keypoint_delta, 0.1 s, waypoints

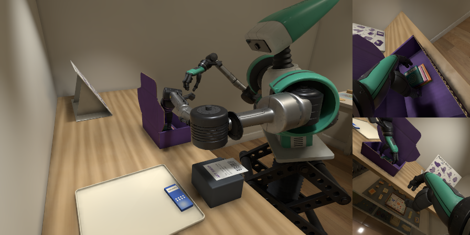R 85 330 1189, -23 96 -17, -82 -28 -49, 33, tips 15 23 124, 24 71 126, 6 71 125, -9 40 66, -22 39 60. L -51 439 907, -2 100 2, 44 2 -90, 82, tips 15 3 124, 24 -95 126, 6 -95 126, -10 -41 61, -21 -39 55. Base. Camera 475, 0 39 92, 100 -1 0

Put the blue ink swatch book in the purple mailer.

R500501500496498498503500502t500500500i500500500r500500500l500500499 L500499500502501495498500503t500500500i500499500m500498500r500502503l500500501 B500501500
